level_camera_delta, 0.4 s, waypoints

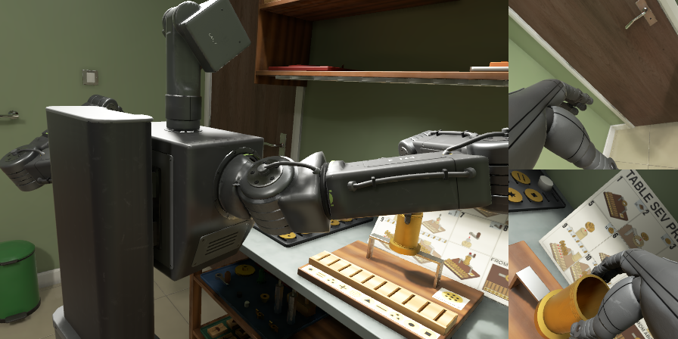R 401 290 785, -1 100 -1, 58 2 81, 49, tips 11 8 105, 20 69 105, 5 70 105, -8 34 49, -18 34 43. L -411 225 1214, 10 94 32, -28 34 -90, 81, tips 13 10 103, 18 -89 104, 3 -90 105, -11 -90 102, -24 -88 86. Base. Camera 1304, 1 24 97, 100 -6 0

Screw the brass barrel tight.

R500499500501590498486t502515499i499492499m500492499r500500500l500500500 L499501500 B500500500
